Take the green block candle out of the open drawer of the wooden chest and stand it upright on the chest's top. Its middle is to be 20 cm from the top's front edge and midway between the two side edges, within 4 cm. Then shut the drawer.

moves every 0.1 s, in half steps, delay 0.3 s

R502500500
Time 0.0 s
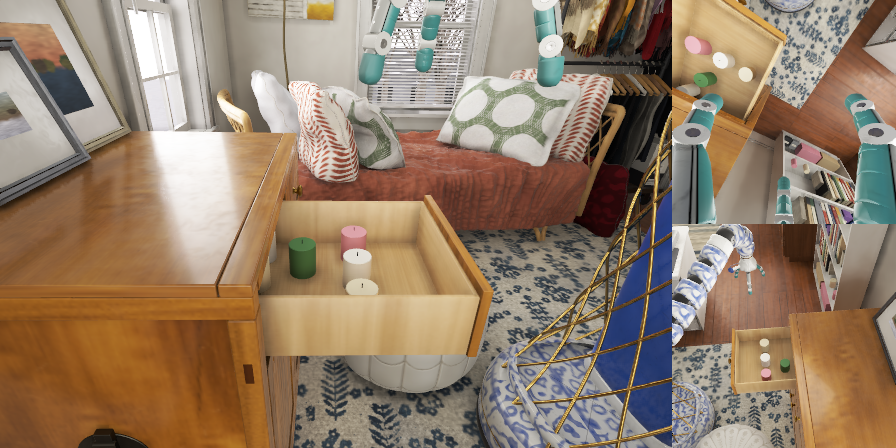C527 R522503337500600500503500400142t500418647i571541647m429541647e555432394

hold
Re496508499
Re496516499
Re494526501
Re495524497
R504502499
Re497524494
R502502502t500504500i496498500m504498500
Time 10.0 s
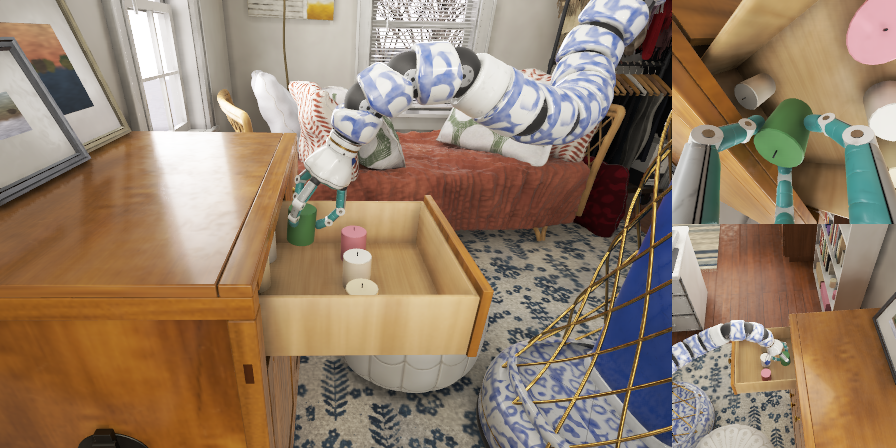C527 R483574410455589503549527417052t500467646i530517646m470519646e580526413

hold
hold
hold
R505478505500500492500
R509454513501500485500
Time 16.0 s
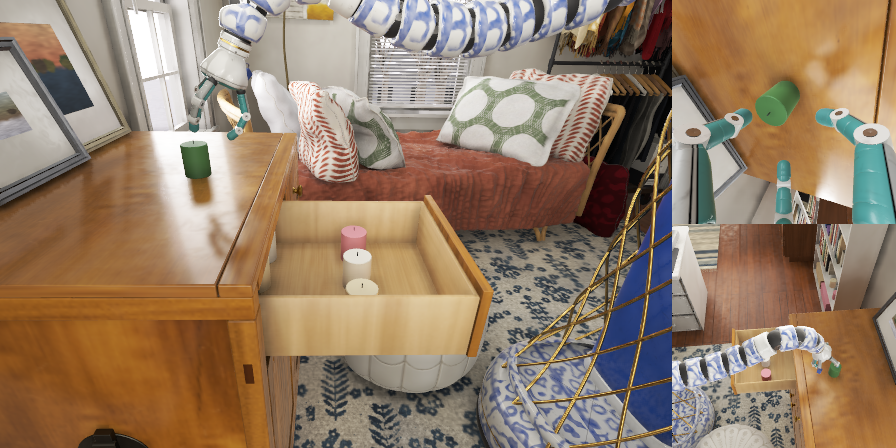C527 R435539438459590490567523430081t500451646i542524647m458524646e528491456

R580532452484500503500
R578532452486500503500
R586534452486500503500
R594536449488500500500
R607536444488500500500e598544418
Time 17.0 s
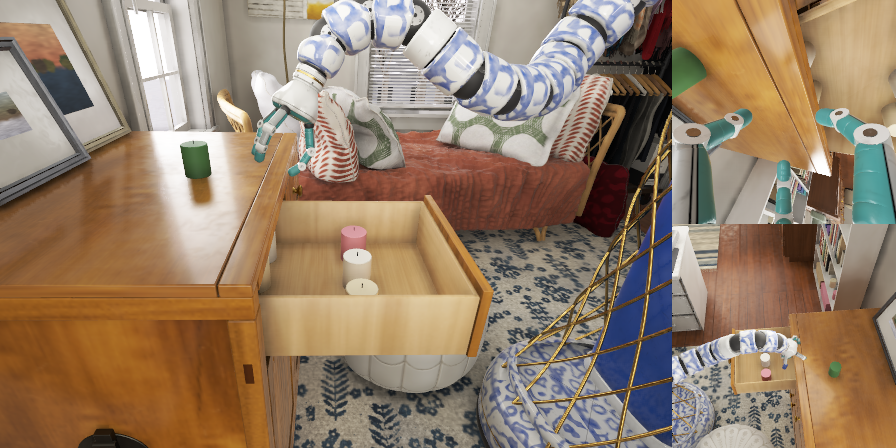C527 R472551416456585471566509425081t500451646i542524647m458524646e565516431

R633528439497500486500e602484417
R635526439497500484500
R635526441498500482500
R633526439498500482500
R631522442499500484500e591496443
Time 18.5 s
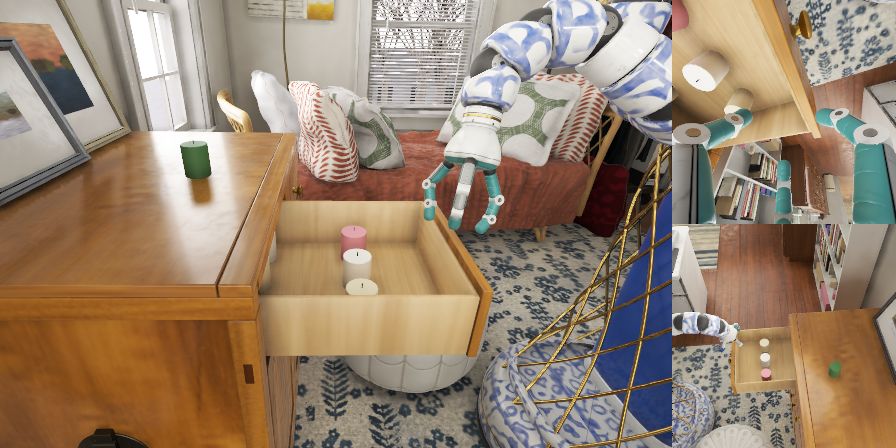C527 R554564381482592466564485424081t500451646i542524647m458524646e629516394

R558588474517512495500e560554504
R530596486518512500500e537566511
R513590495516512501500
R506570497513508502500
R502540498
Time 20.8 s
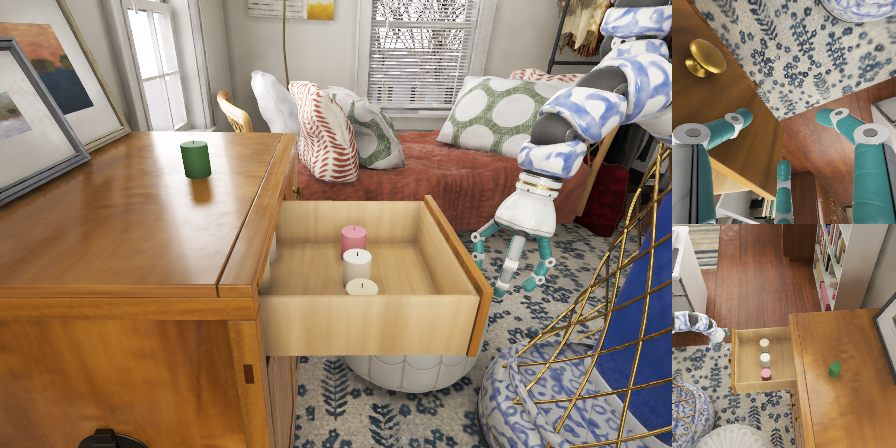C527 R567587374479597485553498415081t500451646i542524647m458524646e647530394

R412504497496504511500e438502498
R391504497496504511500e420500497
R381504497494504511500m498499501
R377502498494502513500t500498501
R373502498495502515500
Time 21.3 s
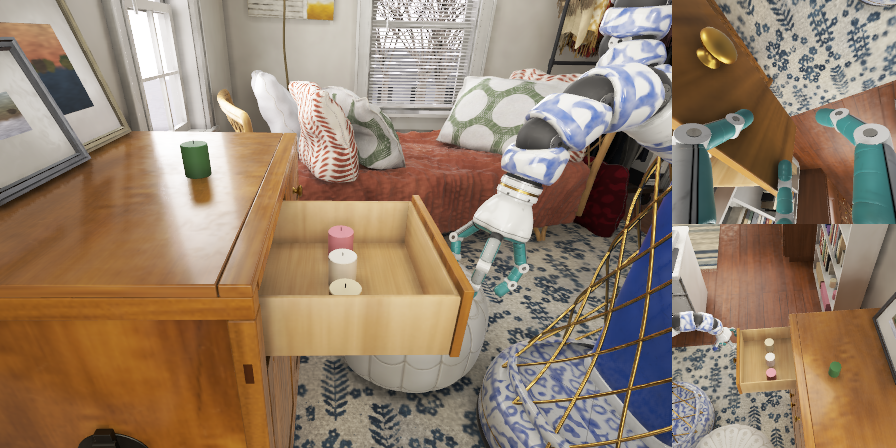C527 R553588373470594486550502413080t500453646i542524647m459525646e638532394

R373502496495502517500m498498500
R373502496493504518500t500497500
R375502496493504518500
R373502498493504518500e411506524
R373502498493502518500t500497500e407502526
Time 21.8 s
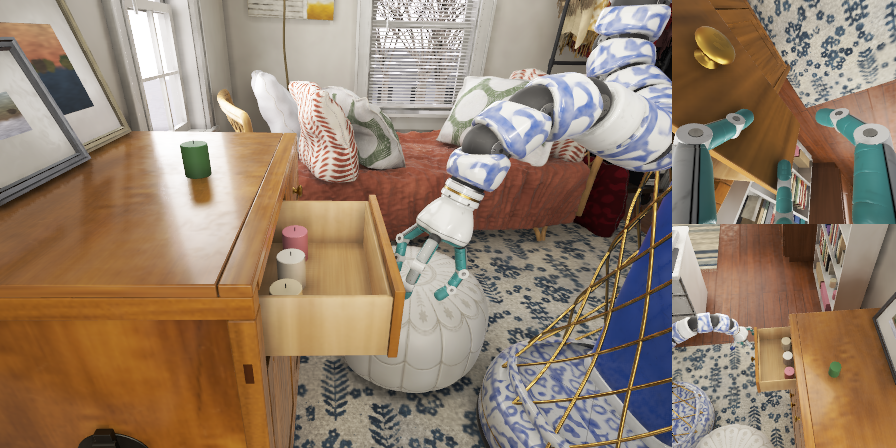C527 R527588372461591484548505412081t500452647i542524647m458524647e619535397

R375502496493502518500e406502529
R375502496493502518500e406500531
R382502499493504518500m499500500
R394502499493502518500t500499500
R408500500493502516500
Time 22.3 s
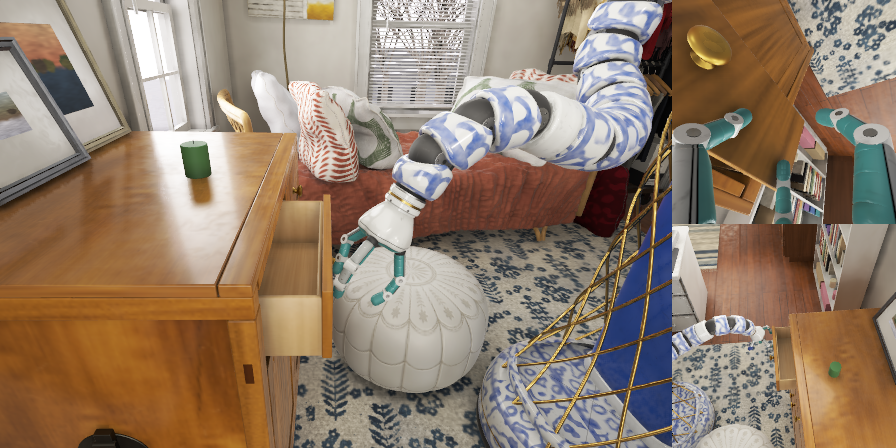C527 R501589371450585482545508411081t500451647i542524647m458524647e599537402

R430500497
R449500498497502507500m500501500
R461500498499500504500t500501500
R467496498t500501500
R477496498t500500501
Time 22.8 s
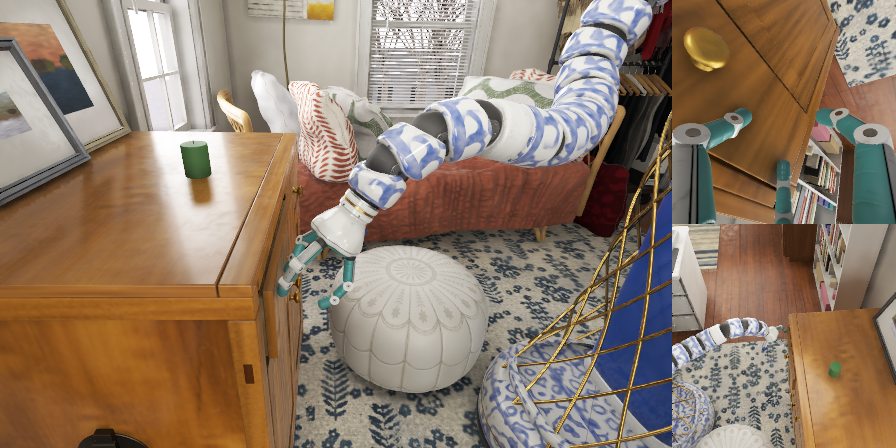C527 R483590371443580481542509410082t500451647i542524647m458524647e585538408

Rt500499500m499499500
Rt500497501
Rt500496500
R493500497m497497500
Rt500495501
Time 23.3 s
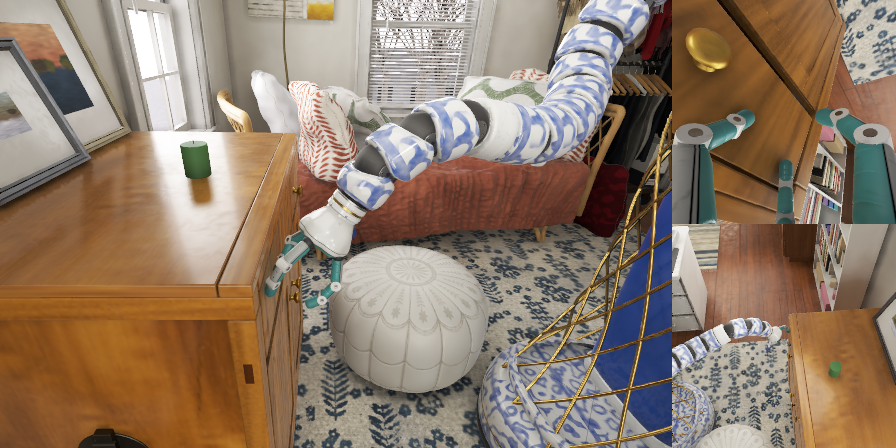C527 R479589371442579482541509409079t500454646i542524647m460526647e582537409

R504496497t500483500i509505500m486502500
R524488497t500466499i519511500m472510499
R549480499t500452494i524514501m461516497
R571472500t500460492i522513499m463516493
R588468501t500485496m472513490
R600468503t500505503m498504499
R600472503t500510505m509498504
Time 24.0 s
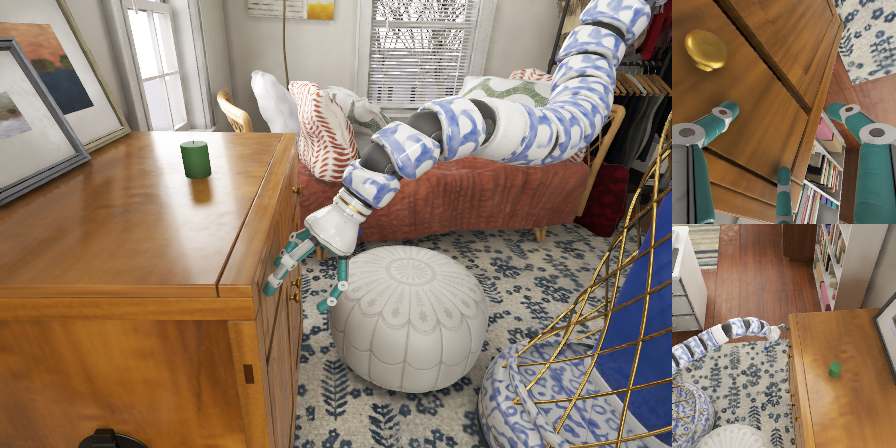C527 R484587371442579480542509410140t500416645i562536648m431537647e589537406

R590472503t500508504m514496506e593482467
R578480503m508497504e580482472
R564482502t500502501m504499502
R547486499
R529494500
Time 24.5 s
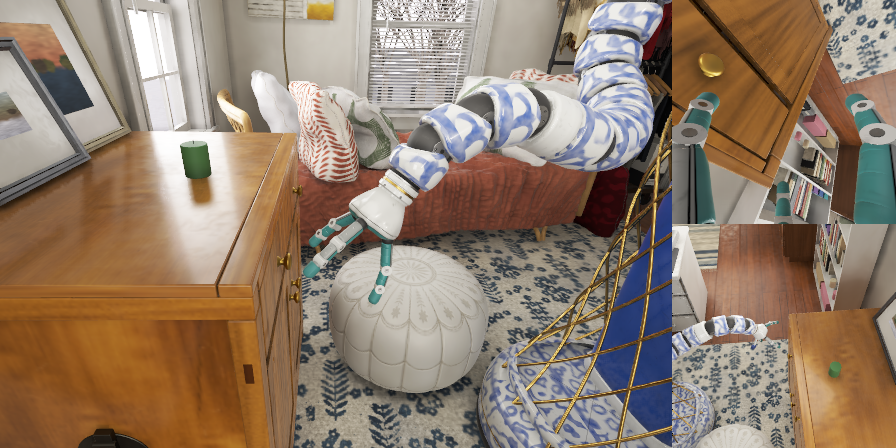C527 R502580372442579480543508410142t500417646i571541646m426542645e609536400

hold
hold
hold
hold
hold
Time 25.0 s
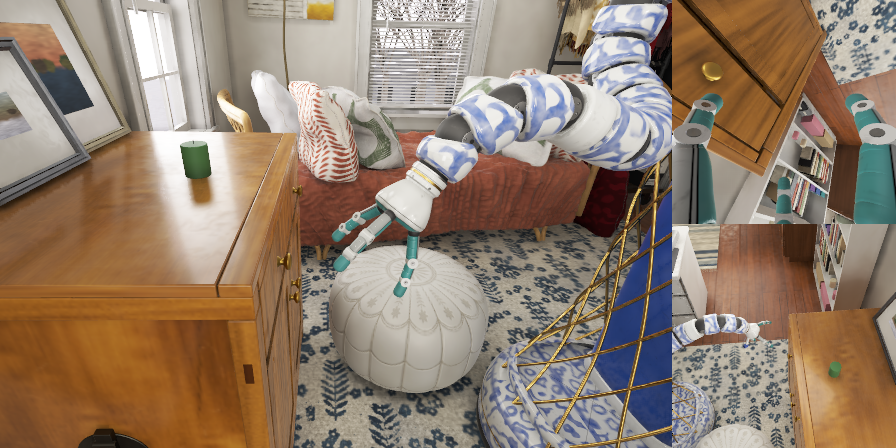C527 R509578372442579480542509410142t500418647i571541646m429541647e615535398

hold
R502500500
hold
hold
R502500498
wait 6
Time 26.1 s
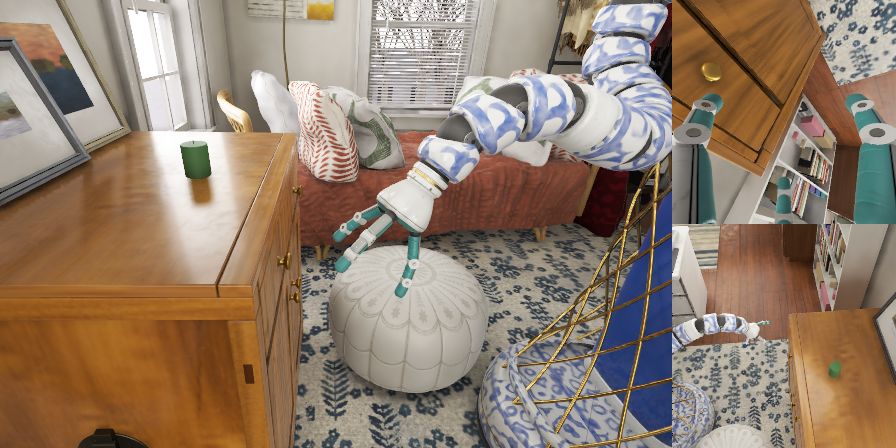C527 R509578372442579481542509410142t500418647i571541646m429541647e615535398

hold
hold
hold
hold
hold
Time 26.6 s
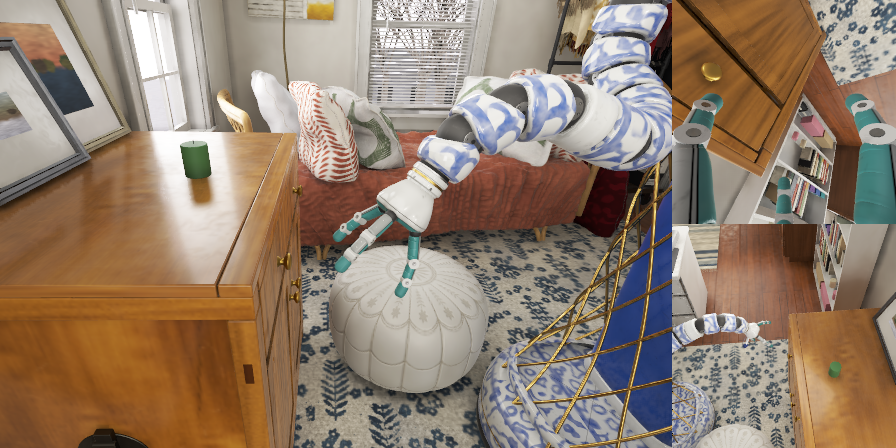C527 R509578372442579481542509410142t500418647i571541646m429541647e615535398

done
